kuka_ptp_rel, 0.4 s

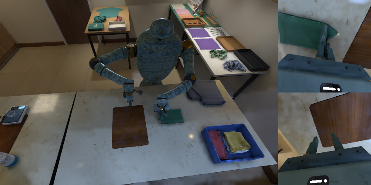R joints 115 58 -108 117 122 -97 -4, 461 -270 150, 0 -1 -100, 100 1 0, 44. L joints 85 -3 -79 63 107 -117 100, 551 -33 78, 1 7 -100, -4 -100 -7, 8. Torso joints 242. Base. Camera 1017 -241 981, -61 5 -79, 9 100 -1

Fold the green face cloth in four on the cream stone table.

L: PTP_REL {A1 0.33, A2 10.27, A3 2.64, A4 11.75, A5 3.36, A6 0.19, A7 1.22}
L: GRIP(7.7)
